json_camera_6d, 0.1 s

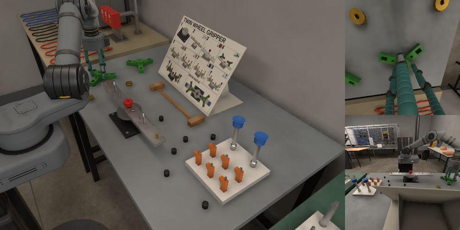R -355 -204 1283, 0 78 63, -34 59 -73, 57. Base. Camera 1523, 0 -78 -63
{"arm": {"position": [-0.355, -0.204, 1.283], "rotation": [0.939, 0.214, -0.269, -0.344, 0.593, -0.728], "gripper": 0.057}, "base": [0.000, 0.000, 0.000]}

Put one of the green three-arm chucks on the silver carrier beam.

{"arm": {"position": [-0.355, -0.201, 1.285], "rotation": [0.939, 0.215, -0.270, -0.345, 0.592, -0.729], "gripper": 0.030}, "base": [0.000, 0.000, 0.000]}
